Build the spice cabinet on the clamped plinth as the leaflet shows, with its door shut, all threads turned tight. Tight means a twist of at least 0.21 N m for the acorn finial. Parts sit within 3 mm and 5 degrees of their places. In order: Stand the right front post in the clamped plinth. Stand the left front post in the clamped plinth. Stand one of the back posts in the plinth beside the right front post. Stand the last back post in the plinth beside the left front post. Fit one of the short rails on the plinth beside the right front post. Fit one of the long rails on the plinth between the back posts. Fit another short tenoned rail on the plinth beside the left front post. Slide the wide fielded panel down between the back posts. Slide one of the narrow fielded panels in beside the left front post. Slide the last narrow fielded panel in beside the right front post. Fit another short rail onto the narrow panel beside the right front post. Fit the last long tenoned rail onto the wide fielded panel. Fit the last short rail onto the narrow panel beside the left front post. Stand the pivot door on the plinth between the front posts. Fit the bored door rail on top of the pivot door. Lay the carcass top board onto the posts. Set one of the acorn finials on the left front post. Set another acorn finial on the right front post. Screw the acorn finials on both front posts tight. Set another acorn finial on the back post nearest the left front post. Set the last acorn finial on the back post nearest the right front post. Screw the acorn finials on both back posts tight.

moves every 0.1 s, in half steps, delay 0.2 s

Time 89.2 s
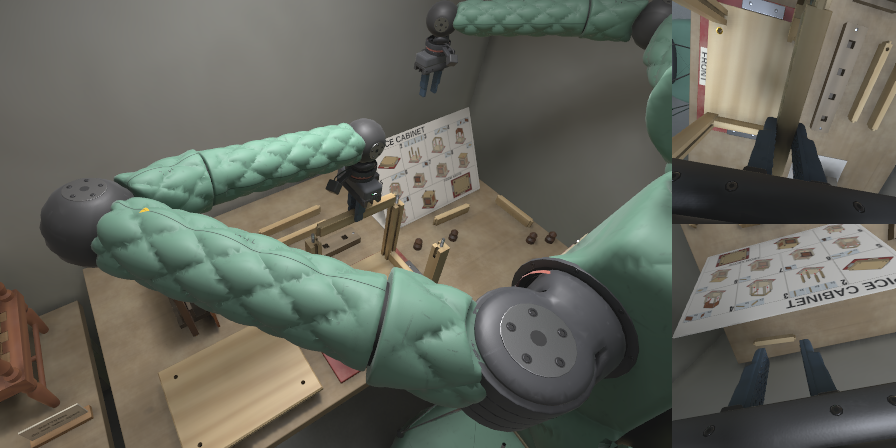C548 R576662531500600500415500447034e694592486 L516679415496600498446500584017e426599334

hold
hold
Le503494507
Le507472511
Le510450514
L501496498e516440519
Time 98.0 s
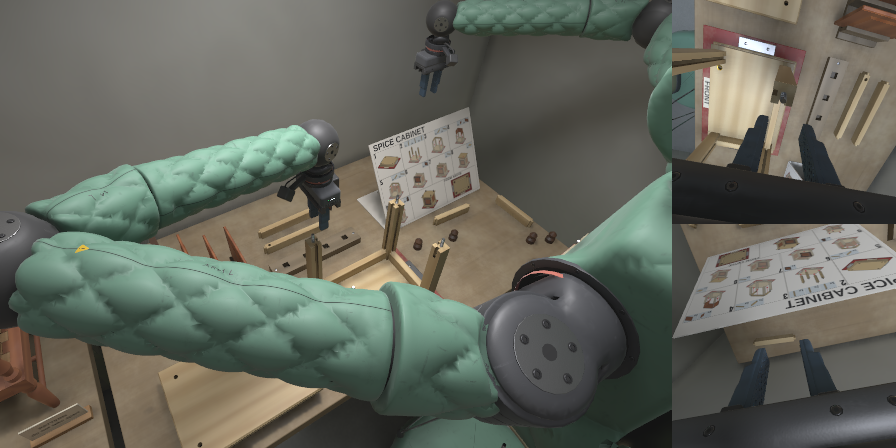C548 R575662530500600500415500447034e694591486 L490670401500600500447500585034e421585299

L409474449e501520404
L411476450e504522411
L408476450500500500500e508524415
L415474452e510522426
L443482467
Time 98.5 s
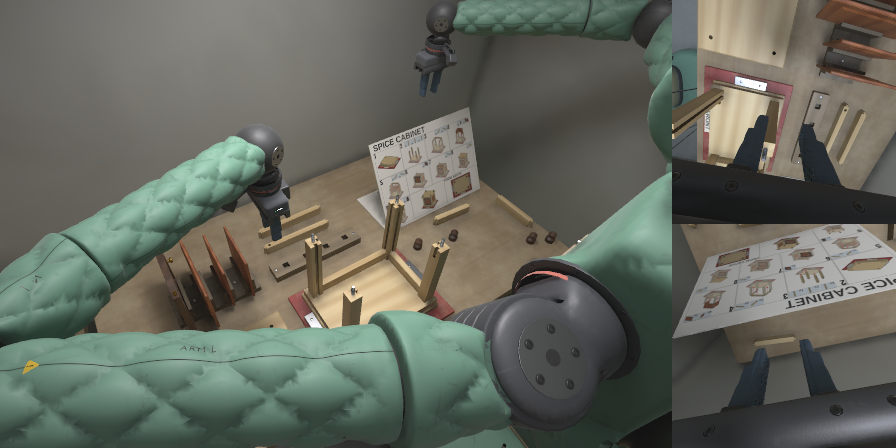C548 R575662530500600500415500447034e694591486 L468665389500600500447500585034e422590274

L478490486
L500496500
hold
hold
hold
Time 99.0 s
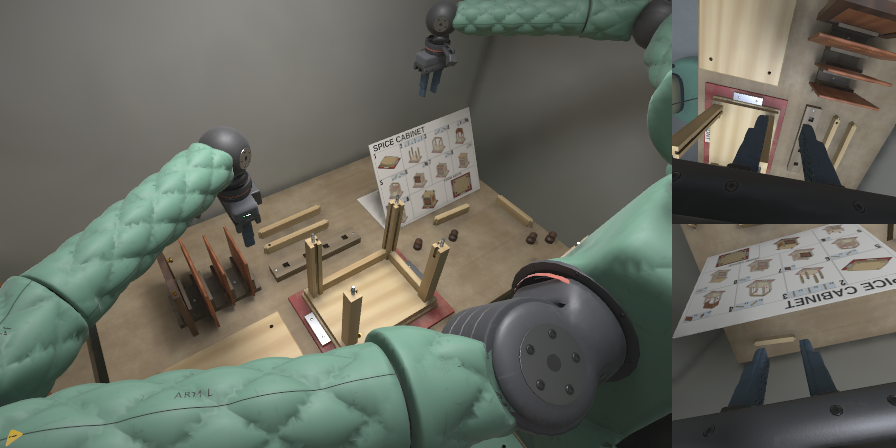C548 R575662530500600500415500447034e694592486 L457662384501600500447500585034e424593262

hold
hold
hold
L504496500
hold
L504496500
